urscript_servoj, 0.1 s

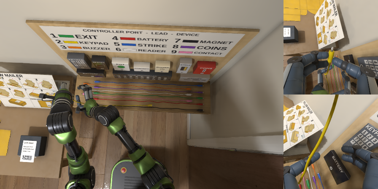R joints -41 27 77 33 -59 18, 622 313 254, 74 66 -16, 55 -45 70, 48, tips 0 -33 129, 12 32 131, -12 32 131. L joints 8 15 130 -6 -85 144, 575 366 351, 30 51 -81, 95 -26 19, 6, tips 0 11 128, 12 -13 131, -12 -12 131. Torso joints 691. Base. Camera 394 -37 1268, 22 3 -98, 5 -100 -2
servoj([-0.7079, 0.4700, 1.3409, 0.5730, -1.0273, 0.3069]) # right
rq_move(158) # right
set_thumb([0.000, -0.033, 0.129]) # right
set_index([0.012, 0.032, 0.131]) # right
set_middle([-0.012, 0.032, 0.131]) # right
servoj([0.1370, 0.2657, 2.2658, -0.1072, -1.4860, 2.5156]) # left
rq_move(242) # left
set_thumb([0.000, 0.011, 0.128]) # left
set_index([0.012, -0.013, 0.131]) # left
set_middle([-0.012, -0.012, 0.131]) # left
set_torso([0.691])
set_base([0.000, 0.000, 0.0000])

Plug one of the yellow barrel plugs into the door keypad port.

servoj([-0.7109, 0.4307, 1.4378, 0.4010, -1.0821, 0.3065]) # right
servoj([0.2486, 0.2902, 2.2357, 0.1428, -1.5567, 2.5435]) # left
rq_move(249) # left
set_thumb([0.000, 0.009, 0.127]) # left
set_index([0.012, -0.010, 0.130]) # left
set_middle([-0.012, -0.010, 0.130]) # left
